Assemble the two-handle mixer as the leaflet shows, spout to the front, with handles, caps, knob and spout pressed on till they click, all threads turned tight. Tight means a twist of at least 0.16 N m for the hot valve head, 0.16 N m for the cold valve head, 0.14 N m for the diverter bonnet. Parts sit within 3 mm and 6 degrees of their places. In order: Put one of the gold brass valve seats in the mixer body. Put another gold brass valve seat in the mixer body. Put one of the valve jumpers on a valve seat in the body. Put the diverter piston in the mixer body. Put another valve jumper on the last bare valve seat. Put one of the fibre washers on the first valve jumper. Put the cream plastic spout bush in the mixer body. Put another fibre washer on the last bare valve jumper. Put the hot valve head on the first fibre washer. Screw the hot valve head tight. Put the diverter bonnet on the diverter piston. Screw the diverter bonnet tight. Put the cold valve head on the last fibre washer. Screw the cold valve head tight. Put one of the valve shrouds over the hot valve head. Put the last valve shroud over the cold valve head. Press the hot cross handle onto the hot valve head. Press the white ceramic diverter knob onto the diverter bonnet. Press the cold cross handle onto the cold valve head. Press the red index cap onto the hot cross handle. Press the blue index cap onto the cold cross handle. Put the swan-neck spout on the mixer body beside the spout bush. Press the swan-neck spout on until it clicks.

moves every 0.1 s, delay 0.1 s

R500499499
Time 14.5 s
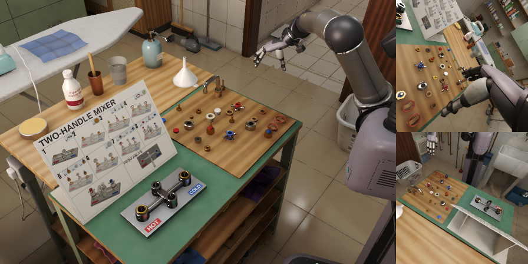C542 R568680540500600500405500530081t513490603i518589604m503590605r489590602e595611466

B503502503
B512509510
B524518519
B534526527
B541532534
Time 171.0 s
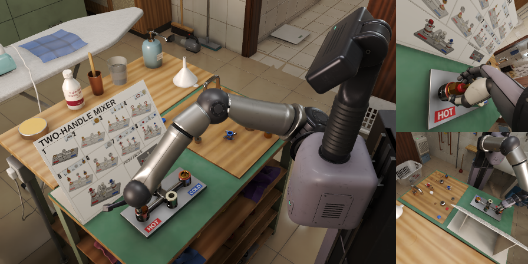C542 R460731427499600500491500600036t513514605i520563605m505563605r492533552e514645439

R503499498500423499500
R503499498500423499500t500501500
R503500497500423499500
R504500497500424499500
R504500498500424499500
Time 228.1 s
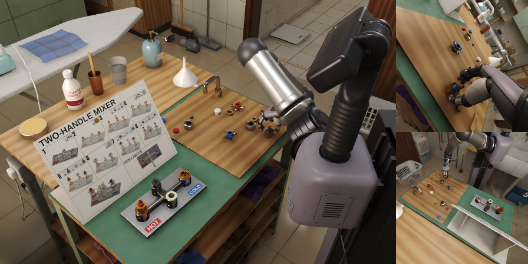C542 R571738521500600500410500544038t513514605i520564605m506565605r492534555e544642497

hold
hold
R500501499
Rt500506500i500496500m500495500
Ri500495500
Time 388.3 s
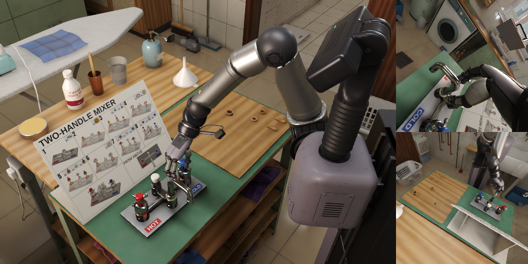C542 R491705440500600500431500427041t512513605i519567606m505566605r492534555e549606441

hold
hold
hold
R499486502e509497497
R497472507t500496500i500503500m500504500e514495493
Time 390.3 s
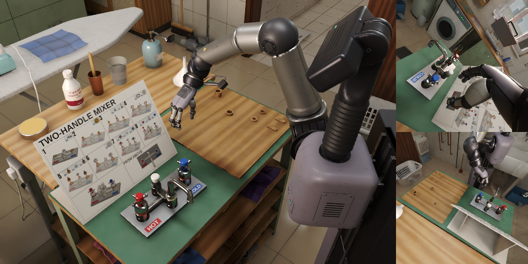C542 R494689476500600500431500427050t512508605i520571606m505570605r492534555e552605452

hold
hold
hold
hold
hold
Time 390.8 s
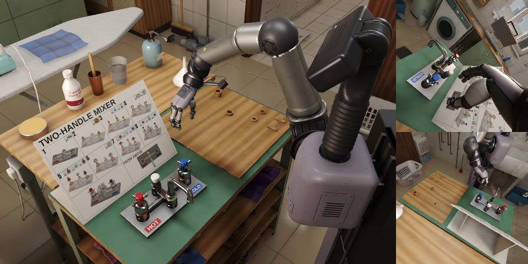C542 R494689476500600500431500427050t512508605i520571606m505570605r492534555e551605452

hold
hold
hold
hold
hold
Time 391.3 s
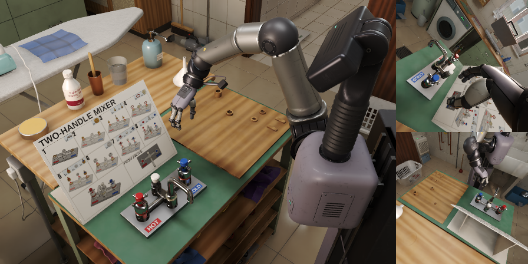C542 R494689476500600500431500427050t512508605i520571606m505570605r492534555e551605452

done
